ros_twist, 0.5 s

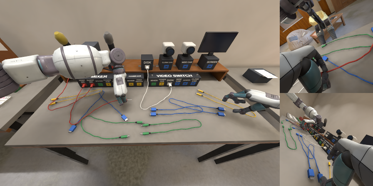R 566 -502 64, 30 40 -87, 52 69 50, 40, tips 22 17 145, 22 100 147, 9 54 93. L 616 111 39, 1 0 -100, 95 30 1, 0, tips 24 -46 132, 28 -67 135, 9 -55 80. Base. Head 0 45. Camera 247 0 480, 71 0 -71, 0 -100 0

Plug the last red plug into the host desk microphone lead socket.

right_twist: {linear: {x: 0.000, y: 0.000, z: 0.000}, angular: {x: 0.00, y: 0.00, z: 0.00}}
right_gripper: {position: 0.040}
right_thumb: {thumb_x: 0.000, thumb_y: 0.000, thumb_z: 0.000}
right_index: {index_x: 0.000, index_y: 0.000, index_z: 0.000}
right_middle: {middle_x: 0.000, middle_y: 0.000, middle_z: 0.000}
left_twist: {linear: {x: 0.049, y: 0.057, z: 0.151}, angular: {x: 0.02, y: 0.02, z: 1.06}}
left_gripper: {position: 0.000}
left_thumb: {thumb_x: 0.000, thumb_y: -0.004, thumb_z: -0.001}
left_index: {index_x: 0.001, index_y: 0.005, index_z: -0.002}
left_middle: {middle_x: 0.000, middle_y: -0.002, middle_z: -0.002}
cmd_vel: {linear: {x: 0.000, y: 0.000}, angular: {z: 0.000}}
head: {pan: 0.00, tilt: 0.00}
